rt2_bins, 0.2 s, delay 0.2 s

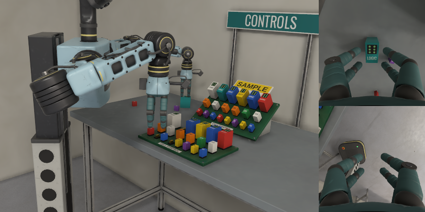R 297 -384 223, 0 0 -100, -10 -99 0, 36, tips 18 -26 131, 19 26 131, -19 26 131, -19 -26 131. L 502 493 84, 0 1 -100, -15 -99 -1, 45, tips 19 30 131, 19 -30 131, -19 -30 131, -19 30 131. Base. Camera 243 -1307 541, 6 96 -28, 100 -6 2

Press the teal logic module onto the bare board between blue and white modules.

0 128 128 128 128 128 128 174 128 128 128 128 128 128 128 128 128 128 128 128 128 128 122 126 128 128 170 128 123 128 128 133 128 128 132 128 128 123 128 128 128 128
